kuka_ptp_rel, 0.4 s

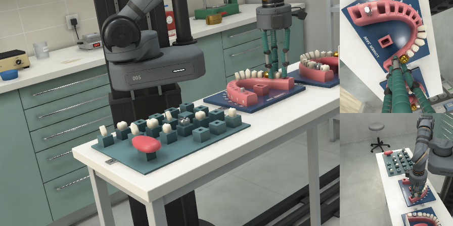R joints 18 -108 44 73 -21 74 112, 208 396 28, 0 -1 -100, -68 -73 1, 30. Torso joints 752. Base. Camera 1458 -62 390, -94 9 -32, 14 98 -14

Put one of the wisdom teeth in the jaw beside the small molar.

PTP_REL {A1 -1.18, A2 1.11, A3 -1.68, A4 -0.29, A5 -0.85, A6 2.44, A7 -1.02}
GRIP(30.3)
